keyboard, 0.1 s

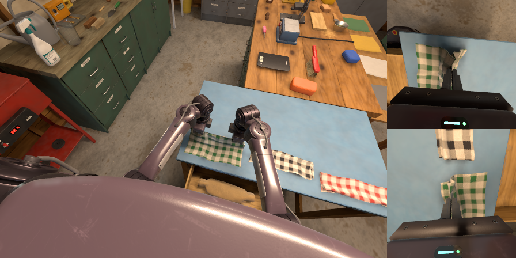R 197 669 346, 2 100 5, -27 6 -96, 3. L 35 669 392, 1 100 6, 27 -6 96, 2. Base. Camera 1618, 0 86 52, 100 0 0

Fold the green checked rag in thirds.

R> a1 r2 s5 z3 L> a2 r2 s5 z3
